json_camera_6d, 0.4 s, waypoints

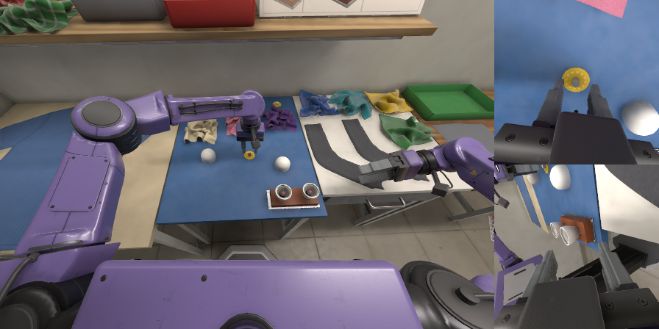R 364 32 513, -87 27 42, 50 47 73, 60. L 11 -62 659, 0 54 84, 100 0 -1, 36. Base. Head 0 57. Camera 566, 0 -54 -84
{"right": {"position": [0.364, 0.032, 0.513], "rotation": [-0.002, -0.842, 0.539, 0.500, 0.466, 0.730], "gripper": 0.060}, "left": {"position": [0.011, -0.062, 0.659], "rotation": [0.004, -0.840, 0.542, 1.000, 0.002, -0.005], "gripper": 0.036}, "base": [0.000, 0.000, 0.000], "head": [0.000, 1.001]}

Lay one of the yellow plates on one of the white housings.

{"right": {"position": [0.364, 0.032, 0.513], "rotation": [-0.002, -0.842, 0.539, 0.500, 0.466, 0.730], "gripper": 0.060}, "left": {"position": [0.010, -0.049, 0.680], "rotation": [0.004, -0.845, 0.535, 1.000, 0.007, 0.002], "gripper": 0.036}, "base": [0.000, 0.000, 0.000], "head": [0.002, 1.002]}
